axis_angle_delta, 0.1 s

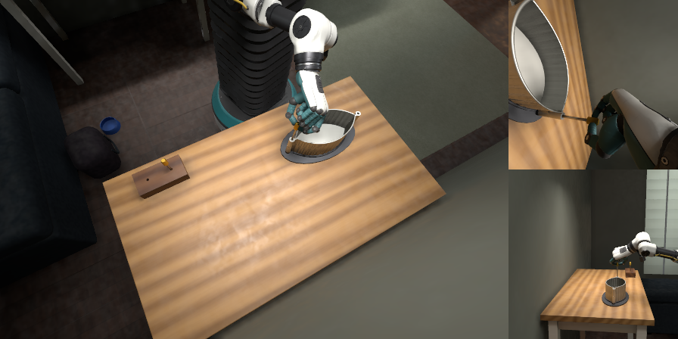R 549 -407 153, 2 -67 -74, 100 0 3, 2, tips 18 34 106, 18 57 108, 6 45 62, -10 43 56, -22 42 50. Base. Camera 702 -712 693, -24 27 -93, 68 74 3

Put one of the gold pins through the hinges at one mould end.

position: -0.1 0.1 -2.6; rotation: -0.81 -0.53 0.26 1.1; gripper: 0.0; thumb: 0.0 0.7 -0.4; index: 0.1 -0.9 -0.5; middle: 0.0 -0.1 0.1; ring: 0.0 0.0 0.0; little: 0.1 -0.1 0.1
base: 0.0 0.0 0.0
